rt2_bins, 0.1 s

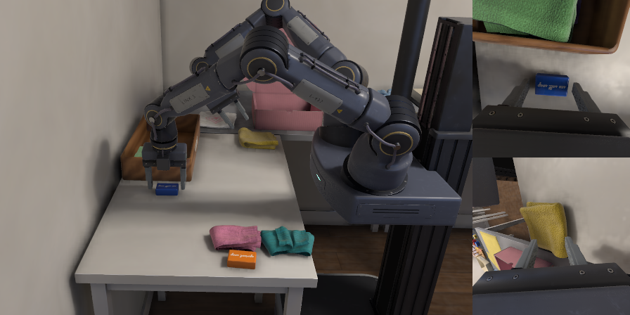R 392 -306 849, -58 1 -81, 81 -2 -58, 49. L 594 65 797, 0 -16 -99, -100 -2 0, 77. Base. Camera 440 1113 1371, -3 -91 -42, -100 2 3

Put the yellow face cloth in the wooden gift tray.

0 127 127 123 127 129 130 142 128 128 126 128 128 128 76 128 128 128
